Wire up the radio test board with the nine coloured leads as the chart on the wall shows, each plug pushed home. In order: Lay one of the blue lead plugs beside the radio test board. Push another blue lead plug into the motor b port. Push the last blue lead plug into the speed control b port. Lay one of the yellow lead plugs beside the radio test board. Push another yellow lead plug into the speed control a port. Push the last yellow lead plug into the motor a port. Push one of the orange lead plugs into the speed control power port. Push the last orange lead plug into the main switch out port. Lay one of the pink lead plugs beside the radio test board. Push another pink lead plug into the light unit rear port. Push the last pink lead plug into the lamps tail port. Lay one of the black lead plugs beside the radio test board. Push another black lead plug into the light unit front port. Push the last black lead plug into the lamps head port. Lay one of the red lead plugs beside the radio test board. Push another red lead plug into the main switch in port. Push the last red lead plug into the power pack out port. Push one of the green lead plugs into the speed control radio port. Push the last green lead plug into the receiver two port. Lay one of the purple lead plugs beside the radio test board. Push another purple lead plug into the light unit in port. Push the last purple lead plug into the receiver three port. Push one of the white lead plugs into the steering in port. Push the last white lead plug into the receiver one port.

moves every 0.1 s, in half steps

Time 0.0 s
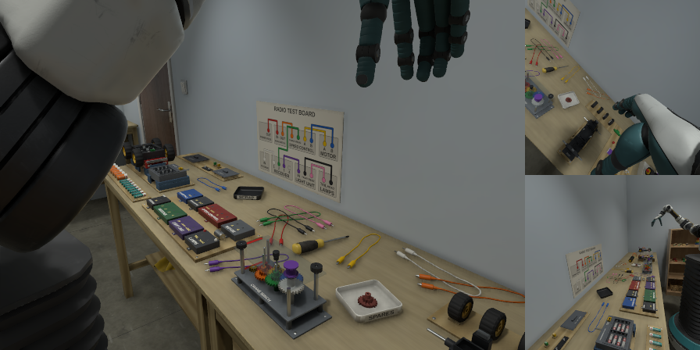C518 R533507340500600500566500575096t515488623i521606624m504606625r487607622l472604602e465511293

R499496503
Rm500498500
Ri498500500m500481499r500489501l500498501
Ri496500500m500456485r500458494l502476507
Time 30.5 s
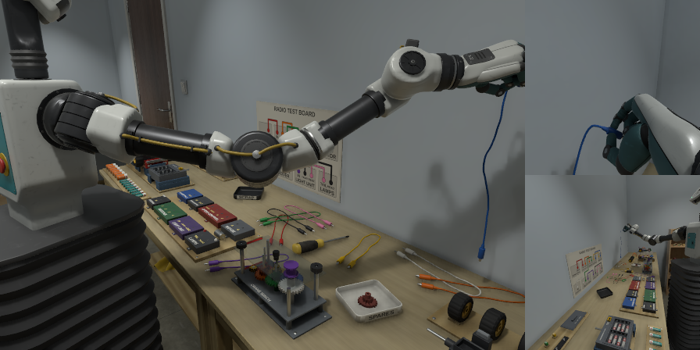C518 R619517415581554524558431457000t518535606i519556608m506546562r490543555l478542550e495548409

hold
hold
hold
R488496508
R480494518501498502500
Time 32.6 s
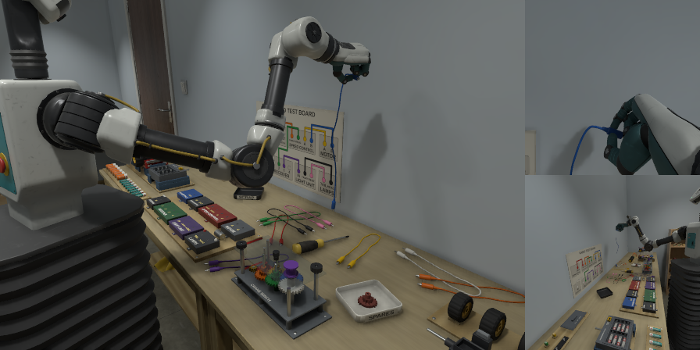C518 R558517491530579553590458513000t516536606i519556608m506546562r490544555l478543550e489559439

R424494596491468504500t502512493i503488492
R431496586492470502500m500500501l500499501
R441496572492474502500
R453496556494478501500
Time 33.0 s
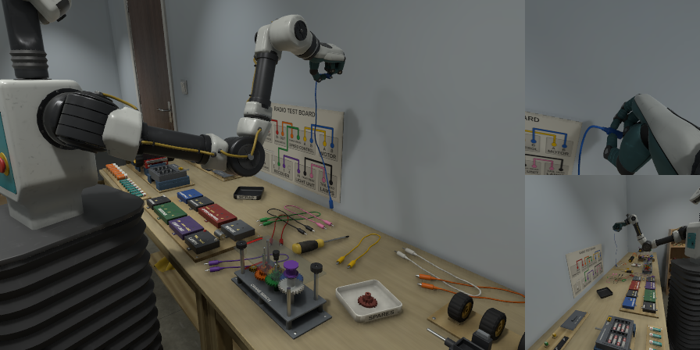C518 R544517508517583553586461534001t517535606i519556608m506546562r490544555l478542550e483557455

R472496534
hold
hold
hold
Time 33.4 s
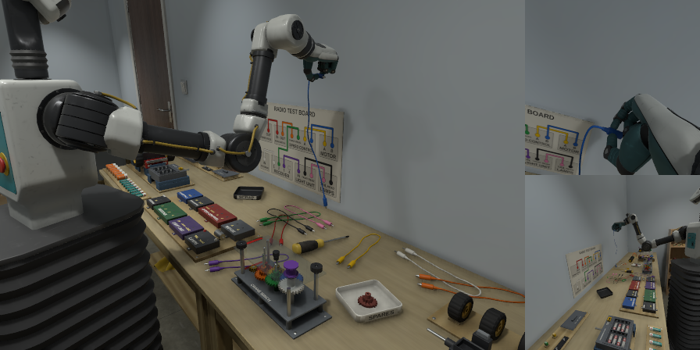C518 R541517513514584553584462539001t517535606i519556608m506546562r490544555l478542551e481556458

hold
R496496500
hold
hold
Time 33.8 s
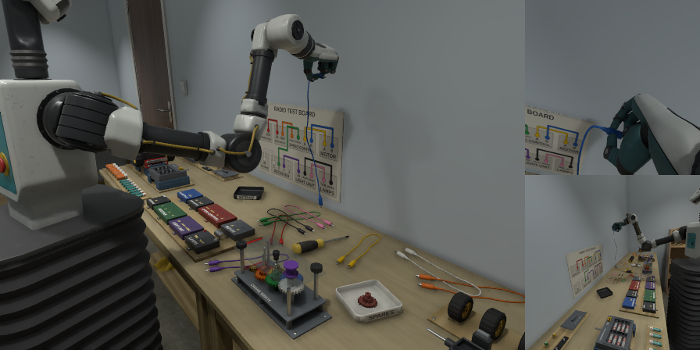C518 R541517513514584553584462539001t517535606i519556608m506546562r490544555l478542551e481556458

B500501500
B501505500
B503511500
B505519499
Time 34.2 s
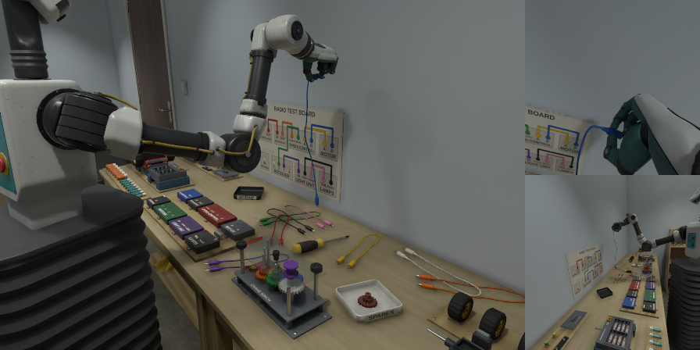C518 R541517513514584553584462539001t517535606i519556608m506546562r490544555l478542551e480556460

B507527499
B509534499
B511540500
B513546499
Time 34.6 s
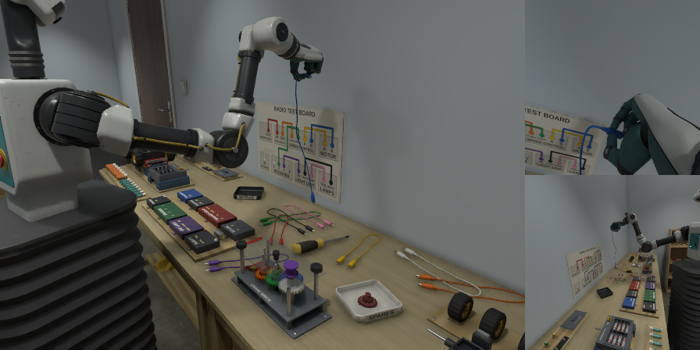C518 R531517525514584553584462539001t517535606i519556608m506546562r490544555l478542551e471556471

B514551499
B515556499
B517561499
B518564499
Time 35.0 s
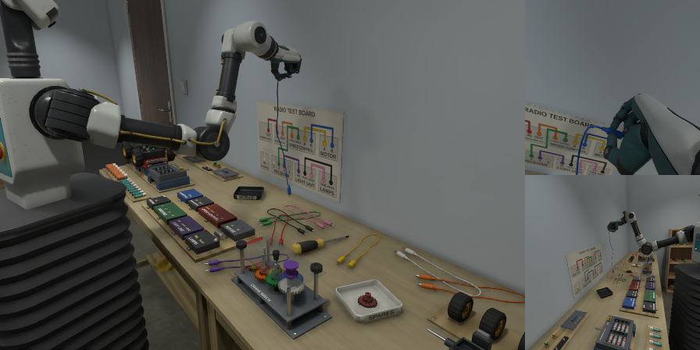C518 R517517544514584553584462538001t517535606i519556608m506546562r490544555l478542551e457556490

B518567499
B519570499
B519571498
B519570498
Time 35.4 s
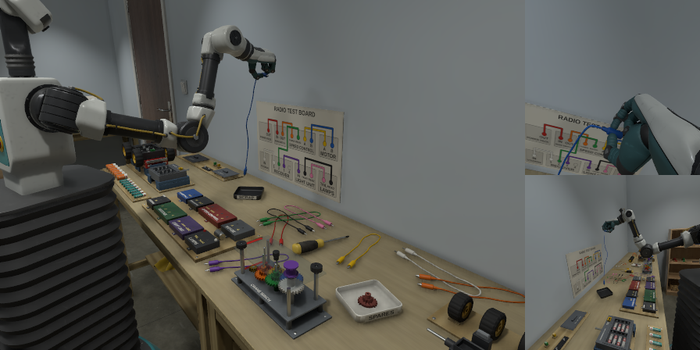C518 R499517568515584553584461538001t517535606i519556608m506546562r490544555l478542551e438556514

B519570499
B519570499
B518568499
B518565499
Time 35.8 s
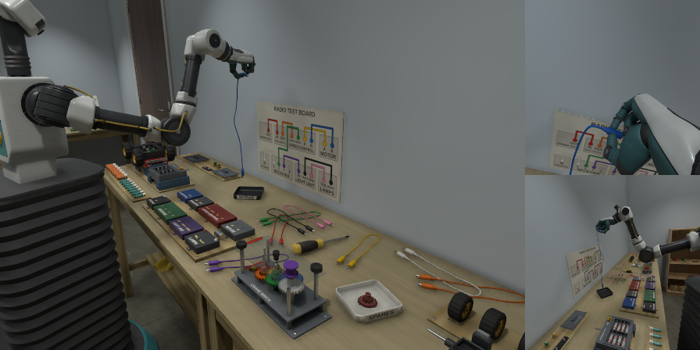C518 R481517591515584553584462538001t517535606i519556608m506546562r490544555l478542551e420556537

B517563499
B516559498
B515553499
B514549499
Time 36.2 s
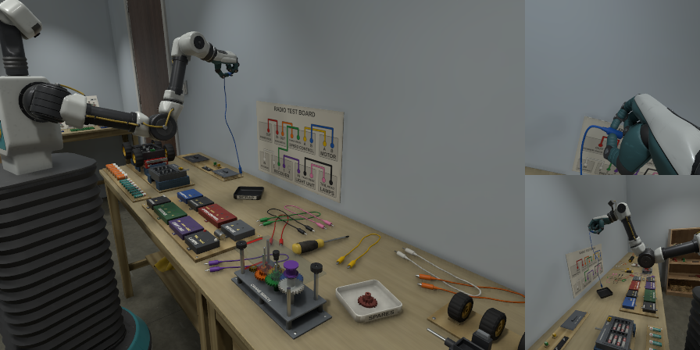C518 R465517612515584552584461537001t517535606i519556608m506546562r490544555l478542551e405556557

B511543499
B509536499
B508529500
B506522500
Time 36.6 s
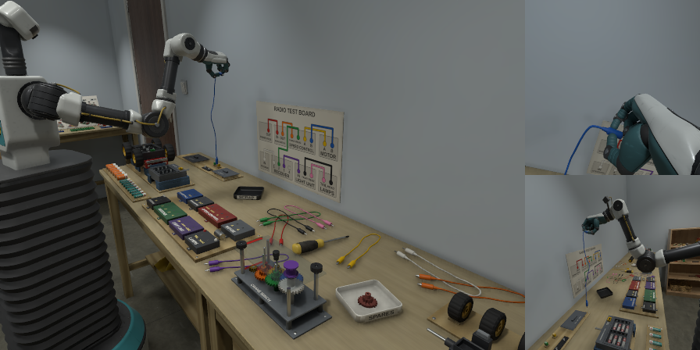C518 R455517625515584552584461537001t517535606i519556608m506546562r490544555l478542551e395556570

B504515500
B502508499
hold
hold
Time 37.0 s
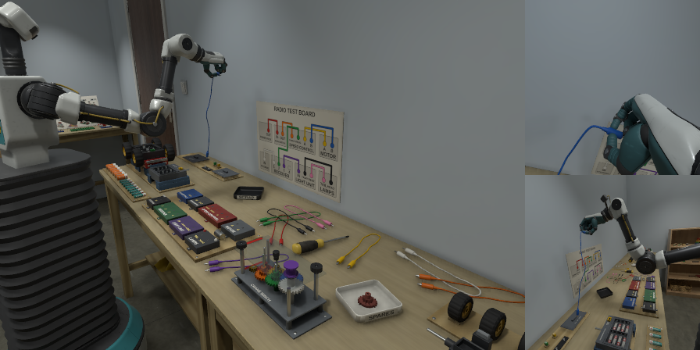C518 R453517628515584552585462537001t517535606i519556608m506546562r490544555l478542551e393556574

hold
hold
hold
hold
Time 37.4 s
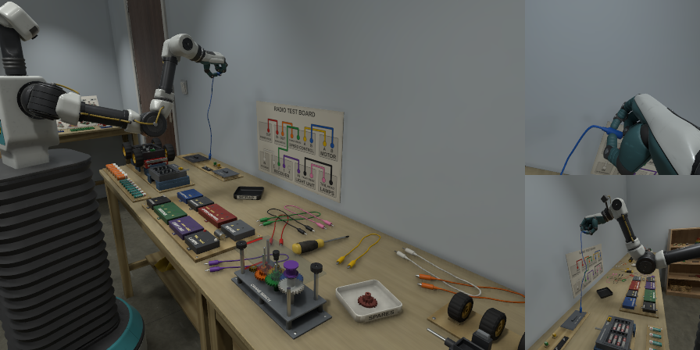C518 R453517628515584553585462537001t517535606i519556608m506546562r490544555l478542551e392556574

hold
hold
hold
hold
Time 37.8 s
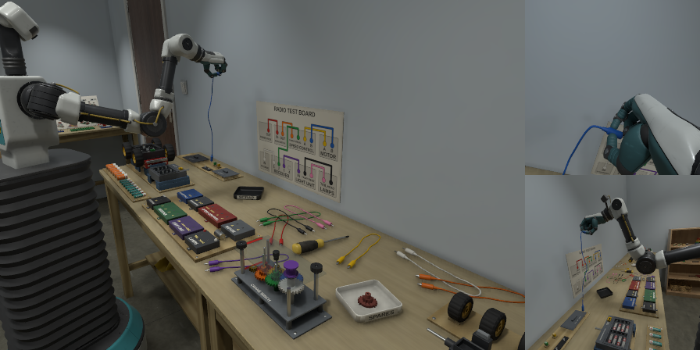C518 R453517628515584553585462537001t517535606i519556608m506546562r490544555l478542551e392556574

hold
hold
hold
R486496498500488500500
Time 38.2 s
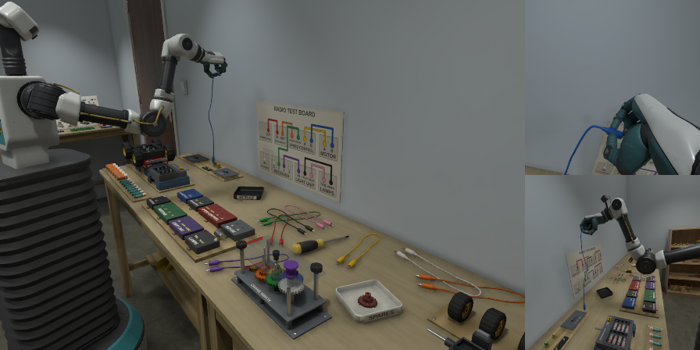C518 R453517628515584552585462537001t517535606i519556608m506546562r490544555l478542551e392556574

R476496496500474500500
R467494491500460500500
R463494491500454500500t502516492i503486491r500499500
R463494491500454500500t503518490i504484489
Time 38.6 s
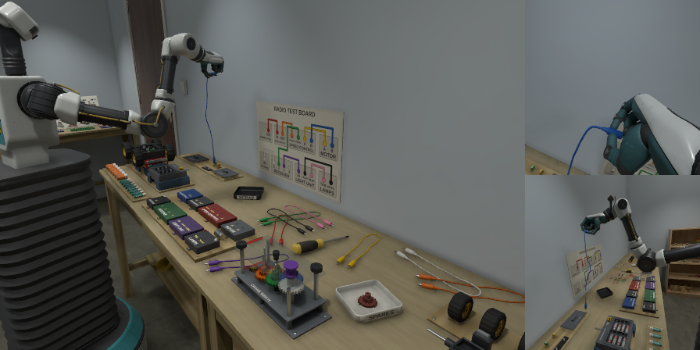C518 R448517627503584554573462556000t517535606i519556608m506546562r490544555l478542551e397556566

R463496493500458500500t503520488i504482487
R469496495500464500500t504522486i505480485
R476496496501472502500t504524484i505478483
R486494498501484502500
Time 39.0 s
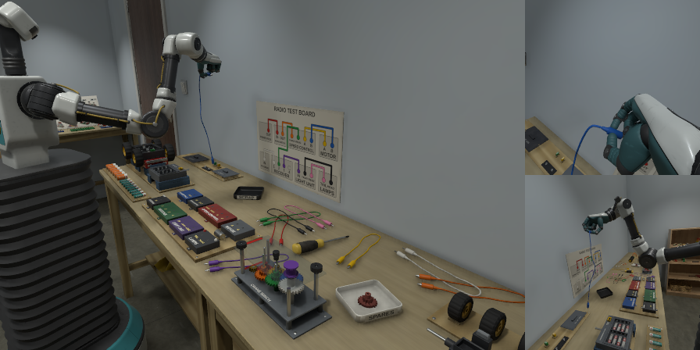C518 R441517626489584553557462572000t517536606i519556608m506546562r490543556l478542551e400555558

Rt503520488i504482487m500500499r499501499l500501499
R496496500t502516491i503485490m500500498
Rt502512493i502488493m500500499
Rl501500500
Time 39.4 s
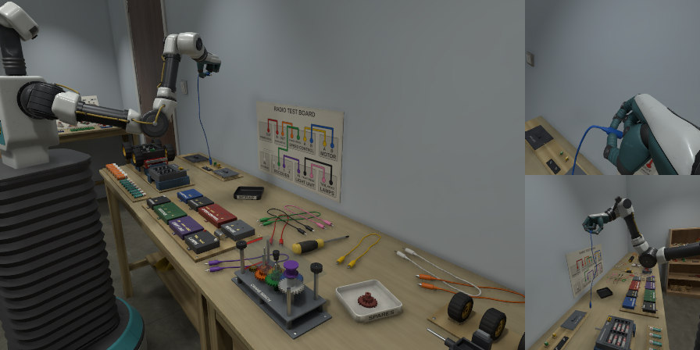C518 R441517626487584553556462574000t517535606i519556608m506546561r489544555l477543550e401554557

Rt502513493m500500501
hold
hold
hold
